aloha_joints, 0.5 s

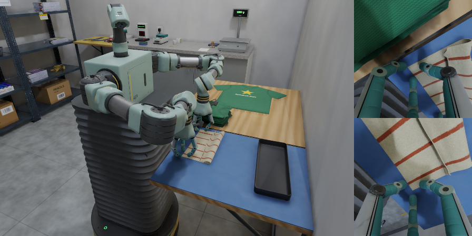R joints 91 28 -103 129 -126 96 -45, 356 -90 19, 0 0 -100, 45 -89 0, 32, tips 0 -24 146, 21 12 146, -21 12 147. L joints 86 38 -96 130 -130 103 57, 367 138 18, 0 0 -100, 100 -5 0, 32, tips 0 24 146, 21 -12 146, -21 -12 146. Torso joints 302. Base. Camera 637 -854 628, -33 81 -48, 93 38 0
[1.502, 0.657, -1.675, 2.270, -2.273, 1.805, 1.003, 0.23, 0.000, 0.024, 0.146, 0.021, -0.012, 0.146, -0.021, -0.012, 0.146, 1.597, 0.494, -1.789, 2.256, -2.198, 1.677, -0.780, 0.22, 0.000, -0.024, 0.146, 0.021, 0.012, 0.146, -0.021, 0.012, 0.147, 0.302, 0.000, 0.000, 0.000]

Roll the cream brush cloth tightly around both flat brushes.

[1.486, 0.656, -1.685, 2.261, -2.288, 1.793, 1.004, 0.15, 0.000, 0.019, 0.144, 0.014, -0.008, 0.143, -0.014, -0.008, 0.144, 1.582, 0.492, -1.801, 2.248, -2.214, 1.666, -0.779, 0.18, 0.000, -0.020, 0.146, 0.018, 0.010, 0.147, -0.017, 0.010, 0.146, 0.302, 0.000, 0.000, 0.000]
